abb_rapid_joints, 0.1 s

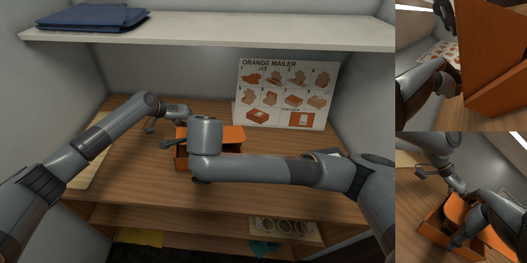R joints 53 40 -68 125 16 -91 84, 516 11 161, 19 2 -98, 98 6 19, 96, tips 17 -15 121, 29 108 122, 6 109 124, -18 108 121. L joints 46 36 -40 79 94 -49 -60, 668 37 80, 26 -31 -92, -13 93 -35, 0, tips 16 -45 122, 24 -52 125, 6 -49 123, -14 -42 56. Torso joints 640. Base. Head 0 46. Camera 127 -1 597, 70 0 -71, 0 -100 0
T_ROB_R: MoveAbsJ [53.1,40.4,-68.1,125.3,16.1,-90.9,84.2], vmax, fine, tool0;
T_ROB_R: g_MoveTo 96.0;
T_ROB_R: Set_thumb [16.6,-15.2,121.0];
T_ROB_R: Set_index [29.3,108.4,122.0];
T_ROB_R: Set_middle [5.6,109.4,123.7];
T_ROB_R: Set_ring [-18.1,107.9,120.8];
T_ROB_L: MoveAbsJ [46.4,36.0,-40.3,78.9,94.3,-49.3,-60.0], vmax, fine, tool0;
T_ROB_L: g_MoveTo 0.0;
T_ROB_L: Set_thumb [16.3,-45.2,121.7];
T_ROB_L: Set_index [23.9,-52.3,124.7];
T_ROB_L: Set_middle [5.6,-48.8,123.0];
T_ROB_L: Set_ring [-13.5,-42.5,56.5];
Set_torso [639.9];
Set_base [0.0,0.0,0.0];
Set_head [-0.1,45.8];

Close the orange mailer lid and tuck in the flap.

T_ROB_R: MoveAbsJ [53.6,39.3,-66.8,121.6,21.2,-90.1,82.4], vmax, fine, tool0;
T_ROB_R: g_MoveTo 94.6;
T_ROB_R: Set_thumb [17.3,-3.1,124.9];
T_ROB_R: Set_index [28.3,95.4,126.5];
T_ROB_R: Set_middle [5.6,101.4,125.7];
T_ROB_R: Set_ring [-18.1,105.4,121.6];
T_ROB_L: MoveAbsJ [46.4,35.7,-40.3,78.4,94.9,-50.0,-60.7], vmax, fine, tool0;
T_ROB_L: g_MoveTo 0.1;
T_ROB_L: Set_thumb [21.1,-69.3,109.4];
T_ROB_L: Set_index [22.9,-35.2,116.7];
T_ROB_L: Set_middle [5.6,-37.8,116.6];
T_ROB_L: Set_ring [-13.4,-42.4,56.8];
